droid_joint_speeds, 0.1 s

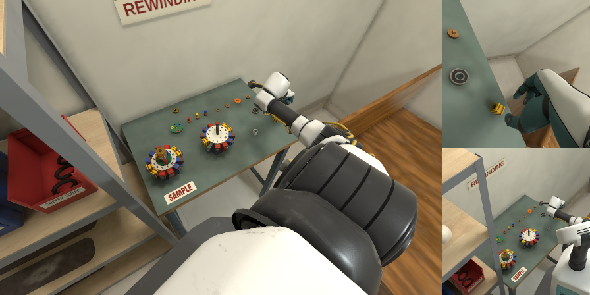R joints 1 51 69 14 -68 65, 323 -701 879, -17 -4 -99, 29 -96 -1, 18, tips 15 23 124, 15 70 125, 7 44 74, -10 40 66, -21 39 60. Torso joints 436. Base. Head -45 55. Camera 41 -58 1528, 40 -40 -82, -71 -71 0

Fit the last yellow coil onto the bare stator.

[0.06, -0.10, -0.16, -0.10, 0.12, -0.02, 0.81, 0.000, 0.000, 0.000, 0.000, 0.000, 0.000, 0.000, 0.000, 0.000, 0.000, 0.000, 0.000, 0.000, 0.000, 0.000, 0.000, 0.000, 0.000, 0.00, 0.00, 0.00]
